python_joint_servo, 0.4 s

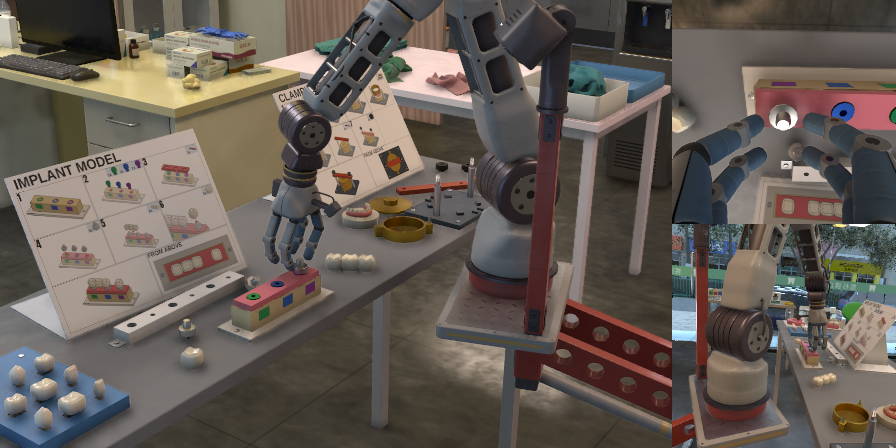R joints -31 13 128 -11 34 -33, 672 196 86, 13 -5 -99, 29 96 -1, 35, tips 18 -26 146, 18 26 146, -18 25 147, -18 -26 147. Torso joints 369. Base. Camera 82 1785 826, 28 -88 -37, -95 -30 0
arm.servo_j([-0.543, 0.226, 2.238, -0.187, 0.598, -0.581])
arm.gripper.move(0.035)
arm.move_thumb(0.018, -0.026, 0.146)
arm.move_index(0.018, 0.026, 0.146)
arm.move_middle(-0.018, 0.025, 0.147)
arm.move_ring(-0.018, -0.026, 0.147)
torso.move(0.369)
base.move(0.000, 0.000, 0.000)

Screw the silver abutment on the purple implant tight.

arm.servo_j([-0.508, 0.216, 2.254, 0.004, 0.539, -1.582])
arm.move_index(0.018, 0.025, 0.146)
